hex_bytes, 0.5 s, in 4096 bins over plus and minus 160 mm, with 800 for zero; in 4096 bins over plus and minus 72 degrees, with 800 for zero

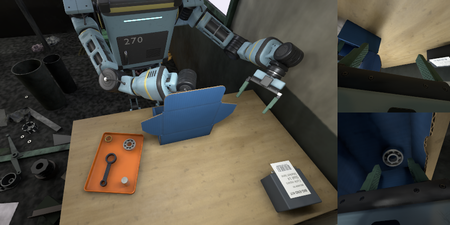R 123 583 457, 23 97 6, -26 0 97, 62. L 360 485 446, -43 81 -40, 68 0 -73, 110. Base. Camera 1483, 2 78 62, 100 -3 0

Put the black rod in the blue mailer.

91F7BF46F8586BB8DC6F5800800800800800800000800800800
